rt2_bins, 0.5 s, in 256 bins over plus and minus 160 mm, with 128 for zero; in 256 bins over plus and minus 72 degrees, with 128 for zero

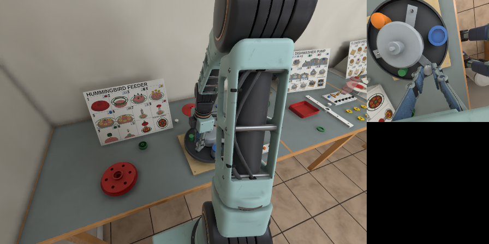R 405 -100 136, 0 1 -100, -100 -1 0, 23. Base. Camera -3 110 727, 67 -22 -71, -31 -95 0

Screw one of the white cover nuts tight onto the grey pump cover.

0 128 129 116 128 128 128 255 128 128 128
